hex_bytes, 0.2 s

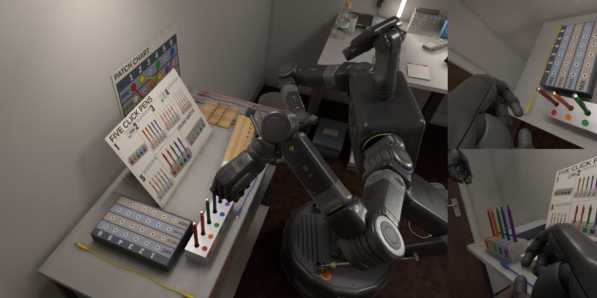R 177 840 787, -15 45 -88, -88 -46 -8, 4, tips 17 33 106, 18 61 108, 6 43 74, -10 40 66, -21 39 60. L 23 661 515, 1 100 0, 90 -1 43, 8, tips 17 -31 106, 18 -63 108, 6 -44 74, -10 -40 66, -22 -39 60. Base. Camera 1695, 0 70 71, 100 0 0

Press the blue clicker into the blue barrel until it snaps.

done
